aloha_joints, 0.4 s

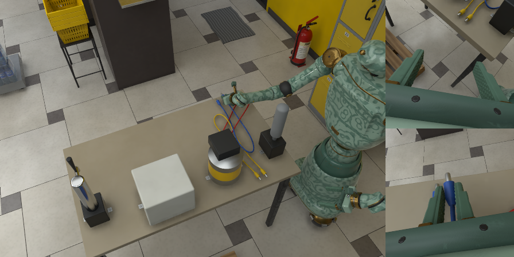R joints 40 19 -6 70 111 112 42, 557 -515 58, 8 -79 -61, -100 -9 -1, 17. L joints 5 59 7 112 -103 72 -63, 471 318 171, 48 -67 -57, -81 -58 0, 78. Torso joints 312. Base. Camera 1248 733 1564, -22 -58 -79, -92 39 -3
[0.096, 1.023, 0.123, 1.962, -1.797, 1.259, -1.104, 0.71, 0.701, 0.326, -0.113, 1.224, 1.930, 1.961, 0.726, 0.15, 0.312, 0.000, 0.000, 0.000]

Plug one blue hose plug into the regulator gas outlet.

[0.095, 1.023, 0.123, 1.962, -1.797, 1.258, -1.104, 0.71, 0.608, 0.365, -0.145, 1.352, 2.001, 1.721, 0.794, 0.00, 0.312, 0.000, 0.000, 0.000]
